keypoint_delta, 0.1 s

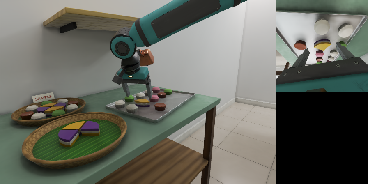R -4 175 626, 17 90 40, -92 0 39, 90. Camera 241, -1 25 97, 100 4 0

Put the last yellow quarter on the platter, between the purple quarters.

R501502501500501500500501500
